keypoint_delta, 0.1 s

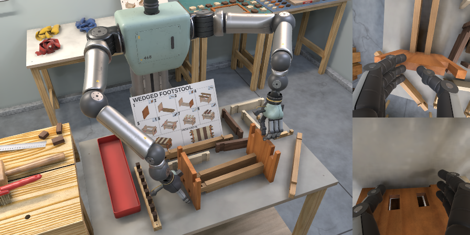R -20 1115 834, 30 90 30, -53 -10 84, 100, tips 0 -60 145, 23 58 147, 0 58 147, -23 58 147. L 350 935 974, -8 97 -24, -40 19 90, 20, tips 0 20 145, 23 -18 147, 0 -18 146, -23 -18 146. Base. Camera 1995, -2 65 76, 100 3 0

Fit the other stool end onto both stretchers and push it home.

R500500500502500497497499504t500500500i500500500m500500500r500500500 L500510500498501503502499495t500501500i500500500m500500500r500500500 B500500500
